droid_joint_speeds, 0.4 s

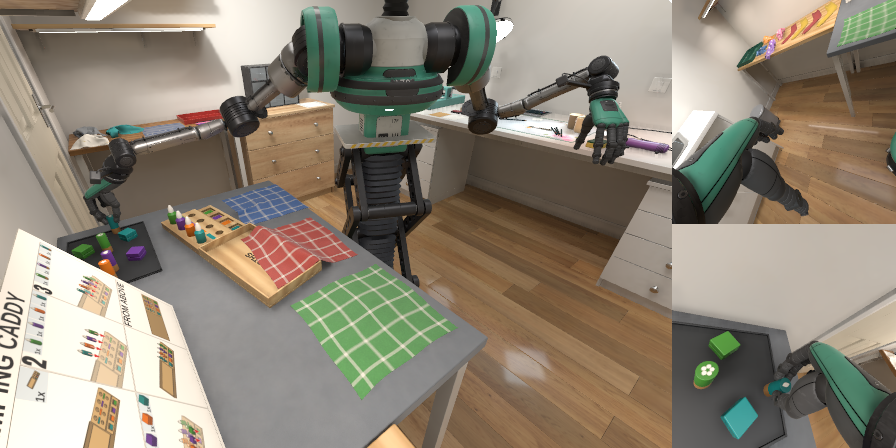R joints -31 43 62 59 23 -56 44, 35 -848 55, -2 0 -100, -18 -98 0, 14, tips 15 30 124, 24 57 125, 6 61 125, -10 40 63, -21 40 57. L joints -26 28 65 121 75 -97 -41, 240 502 221, 0 0 -100, -94 34 0, 96, tips 15 12 123, 21 -106 124, 4 -106 125, -13 -107 122, -28 -104 102. Torso joints 331. Base. Camera 940 -320 512, -84 14 -52, 18 98 -2

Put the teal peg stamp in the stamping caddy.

[-0.12, -0.03, 0.15, 0.26, 0.03, -0.21, -0.01, 1.00, 0.000, 0.000, 0.000, 0.000, 0.000, 0.000, 0.000, 0.000, 0.000, 0.000, 0.000, -0.006, 0.000, 0.001, -0.007, 0.00, 0.00, 0.00, 0.00, 0.00, 0.00, 0.00, 0.00, 0.000, 0.000, 0.000, 0.000, 0.000, 0.000, 0.000, 0.000, 0.000, 0.000, 0.000, 0.000, 0.000, 0.000, 0.000, 0.000, 0.000, 0.000, 0.000]
